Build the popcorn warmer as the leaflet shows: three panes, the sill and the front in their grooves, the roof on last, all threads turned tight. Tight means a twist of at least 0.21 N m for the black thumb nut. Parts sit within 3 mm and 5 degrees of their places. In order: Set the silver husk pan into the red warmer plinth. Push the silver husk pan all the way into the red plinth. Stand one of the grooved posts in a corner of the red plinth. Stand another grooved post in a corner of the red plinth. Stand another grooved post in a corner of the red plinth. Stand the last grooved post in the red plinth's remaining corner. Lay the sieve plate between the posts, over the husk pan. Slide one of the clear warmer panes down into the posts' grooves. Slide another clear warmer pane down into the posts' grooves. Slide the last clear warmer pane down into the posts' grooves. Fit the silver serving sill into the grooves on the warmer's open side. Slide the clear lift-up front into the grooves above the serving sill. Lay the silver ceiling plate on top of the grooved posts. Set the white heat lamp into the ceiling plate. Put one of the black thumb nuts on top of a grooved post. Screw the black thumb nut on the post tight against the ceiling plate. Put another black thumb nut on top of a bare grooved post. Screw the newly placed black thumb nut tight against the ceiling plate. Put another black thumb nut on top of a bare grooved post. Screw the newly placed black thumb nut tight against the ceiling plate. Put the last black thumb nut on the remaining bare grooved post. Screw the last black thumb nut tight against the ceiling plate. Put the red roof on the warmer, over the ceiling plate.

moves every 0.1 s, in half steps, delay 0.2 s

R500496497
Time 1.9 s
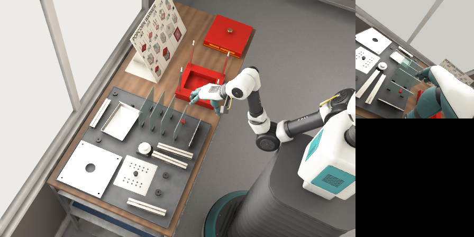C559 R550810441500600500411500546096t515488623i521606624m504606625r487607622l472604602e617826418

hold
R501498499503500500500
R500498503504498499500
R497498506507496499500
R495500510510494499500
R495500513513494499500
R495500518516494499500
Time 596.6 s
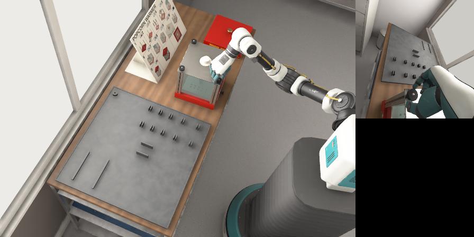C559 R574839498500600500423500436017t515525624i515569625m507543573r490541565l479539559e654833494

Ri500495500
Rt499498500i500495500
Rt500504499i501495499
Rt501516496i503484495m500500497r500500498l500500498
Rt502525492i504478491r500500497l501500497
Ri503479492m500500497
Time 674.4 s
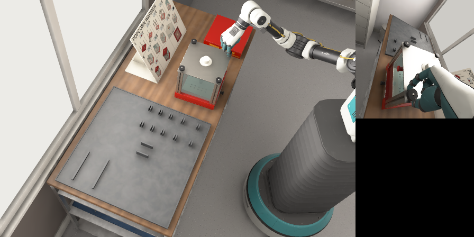C559 R590839540500600500423500436004t502533625i528559626m507545569r490541562l478541556e674830544

Rt508506499
Ri496493497
hold
Rt503506499i498494498
Rt499500499i502500499
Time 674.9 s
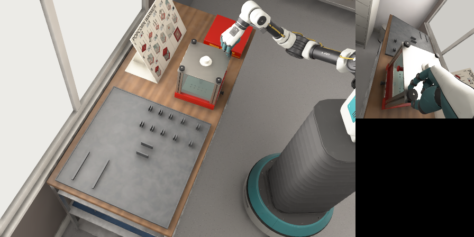C559 R590839540500600500423500436006t504532625i526560626m507545569r490541562l478541556e674830544

Rt497497500i504503500
Rt499495500i502504500
Rt504494500i496506500
Rt509494500i490506500
Rt512495500i488504500
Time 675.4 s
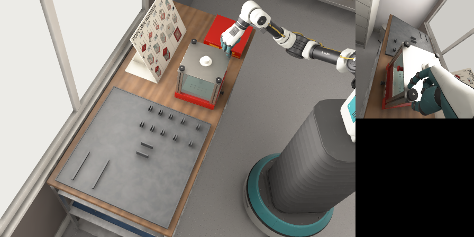C559 R590839540500600500423500437012t502528624i528565626m507545569r490541562l478541556e674830544

Rt499501500i501499500
Rt502500500i499501500m500499503r500499501l500499501
Rt504500500i497501499m500499505r500500502l501498503
hold
Rt504507500i496497500r500499503
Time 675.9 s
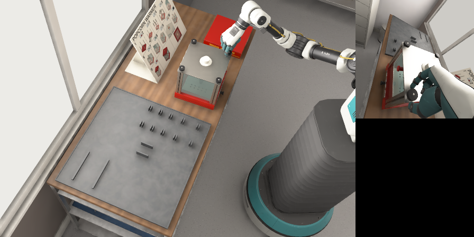C559 R590839540500600500423500437017t511525624i519569626m507544572r490541563l478540558e674830544

Rt501506500
Ri499496500
Rt500499500i500494500
Rt500502499i500497499
Rt501508498i501493498m500500499r500500499l500500499
Rt502515496i502489496m500500497r500500497l500500497
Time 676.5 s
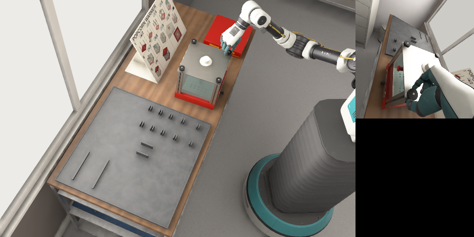C559 R590839540500600500423500437013t515527625i515566626m507544574r490540566l479539559e674830544

Rt501517495i502486496l501500497
Rm500500497r500500497
Rm500500497r500500497l501501497
Rt501515496m500500497
Rm500500497r500500497
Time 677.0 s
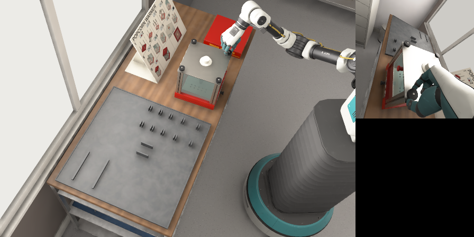C559 R590839540500600500423500437011t515529624i515565625m507544571r490540563l479539556e674830544

Rm500500497r500500497l500500498
hold
Rm500500497r499501498l500500498
hold
Rm500500497r500501498l500501499
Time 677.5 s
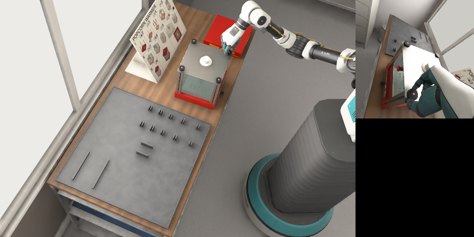C559 R590839540500600500423500437011t515529624i515564625m507544566r490540558l479540553e674830544

hold
hold
Rm500501499r499502499l500501499
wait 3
Rt500508498i501493498m500500501r500499501l500500501
Rt500496500i500504500m500500502r500499502l500499502
Rt498495500i501505500m500499503r500499503
Rt493497500i507503500m500499503l501499502
Rt487502500i512498500m500500503r500500502l501500502
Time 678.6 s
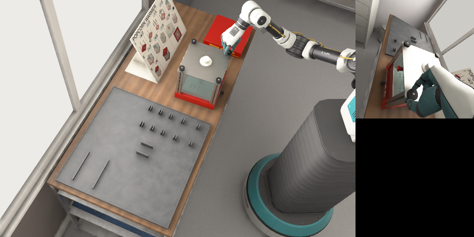C559 R590839540500600500423500437014t515527624i515566625m507545564r490541557l478541552e674830544

Rt485507500i514494500r500500502
Rt490508500i510492500
Rt499510500i502491499m500500501l500500501
Rt508513499i495487497r500500501
Rt512515498i492485495m500500501
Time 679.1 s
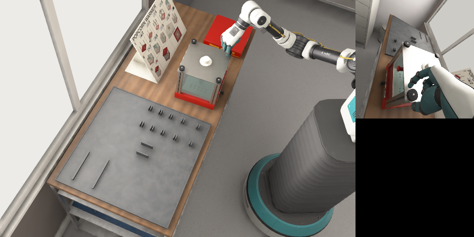C559 R590839540500600500423500436008t499531625i531562625m507545567r490541561l479541554e674830544

Rt513510499i493489496m500500501
Rt513509499l501500501
Rt513509498r500500501
Rt513511497i494489495m500500501
Rt514512496i494489495
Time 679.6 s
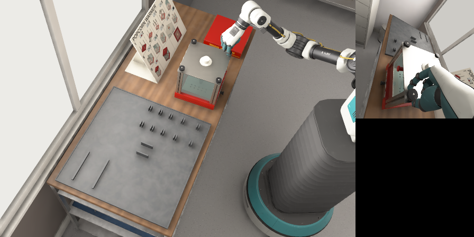C559 R590839540500600500423500436004t503533625i527559625m507544569r490541561l479541555e674830544

Rt514513496i493488495
Rt513514495
Rt512516495i496486495
hold
Rt504500500i497502500
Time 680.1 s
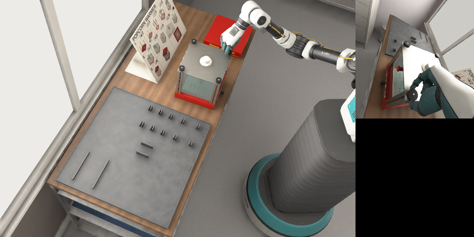C559 R590839540500600500423500436011t510528625i519563625m507544570r490541562l479541556e674830544

Rt502497500i498505500
Rt501496500i499505500
Rt497498500i504502500
Rt490501500i510499500
Rt485506500i514495500
